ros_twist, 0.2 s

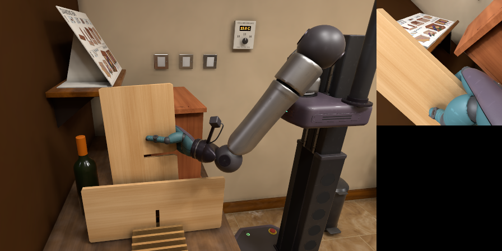R 629 166 336, 100 0 0, 0 -99 12, 3, tips 16 36 124, 21 55 126, 4 53 124, -13 49 122, -27 49 109. Base. Camera 636 832 631, -17 -92 -37, -99 17 2

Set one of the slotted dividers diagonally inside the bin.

twist: {linear: {x: -0.001, y: 0.000, z: 0.026}, angular: {x: 0.00, y: 0.00, z: 0.00}}
gripper: {position: 0.000}
thumb: {thumb_x: 0.000, thumb_y: 0.000, thumb_z: 0.000}
index: {index_x: 0.000, index_y: 0.000, index_z: 0.000}
middle: {middle_x: 0.000, middle_y: 0.000, middle_z: 0.000}
ring: {ring_x: 0.000, ring_y: 0.000, ring_z: 0.000}
little: {little_x: 0.000, little_y: 0.000, little_z: 0.000}
cmd_vel: {linear: {x: 0.000, y: 0.000}, angular: {z: 0.00}}
